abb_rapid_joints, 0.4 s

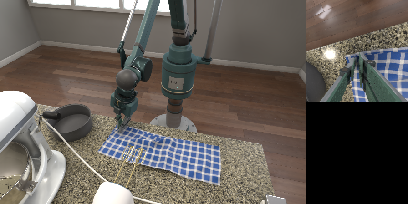R joints 9 35 132 -12 92 8, 854 -190 27, -6 -21 -98, 28 93 -22, 11. Torso joints 169. Camera 1460 120 723, -75 -18 -63, -24 97 0
MoveAbsJ [8.6,35.4,131.5,-12.3,91.8,8.0], vmax, fine, tool0;
g_MoveTo 11.2;
Set_torso [168.9];

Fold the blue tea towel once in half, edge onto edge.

MoveAbsJ [8.9,32.9,130.9,-8.6,90.4,-2.1], vmax, fine, tool0;
g_MoveTo 51.3;
